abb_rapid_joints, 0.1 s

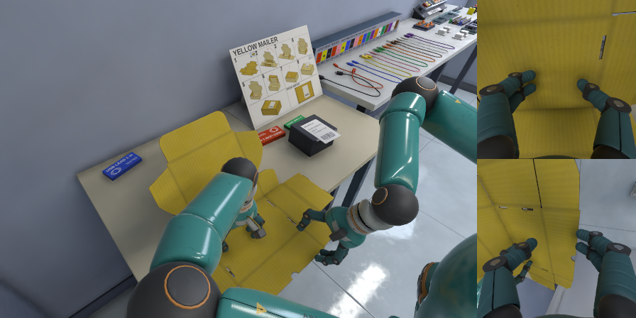R joints 133 29 -83 125 -109 83 122, 374 102 849, 42 19 -89, -90 -5 -43, 60, tips 0 -39 145, 12 38 147, -12 38 147. L joints 138 77 -111 111 -75 70 144, 498 230 819, 0 0 -100, 3 100 0, 64, tips 0 41 145, 12 -40 146, -12 -40 146. Torso joints 334. Base. Camera 201 453 1444, 58 -44 -68, -60 -80 0
T_ROB_R: MoveAbsJ [133.2,29.4,-82.9,124.5,-108.6,82.7,122.0], vmax, fine, tool0;
T_ROB_R: g_MoveTo 60.4;
T_ROB_R: Set_thumb [0.0,-39.4,145.2];
T_ROB_R: Set_index [11.5,37.8,146.5];
T_ROB_R: Set_middle [-11.5,38.4,146.7];
T_ROB_L: MoveAbsJ [137.7,76.9,-110.8,110.6,-74.8,69.6,143.5], vmax, fine, tool0;
T_ROB_L: g_MoveTo 64.2;
T_ROB_L: Set_thumb [0.0,41.3,145.3];
T_ROB_L: Set_index [11.5,-39.7,145.7];
T_ROB_L: Set_middle [-11.5,-40.3,145.8];
Set_torso [334.3];
Set_base [0.0,0.0,0.0];

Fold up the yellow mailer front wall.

T_ROB_R: MoveAbsJ [133.0,23.2,-86.9,123.2,-113.3,84.2,126.1], vmax, fine, tool0;
T_ROB_R: g_MoveTo 61.1;
T_ROB_R: Set_thumb [0.0,-39.5,145.2];
T_ROB_R: Set_index [11.5,38.2,146.6];
T_ROB_R: Set_middle [-11.5,38.7,146.4];
T_ROB_L: MoveAbsJ [138.5,76.0,-113.3,110.6,-75.2,68.2,143.7], vmax, fine, tool0;
T_ROB_L: g_MoveTo 65.1;
T_ROB_L: Set_thumb [0.0,41.1,145.5];
T_ROB_L: Set_index [11.5,-41.1,146.5];
T_ROB_L: Set_middle [-11.5,-40.8,146.3];
Set_base [0.2,-0.1,0.0];
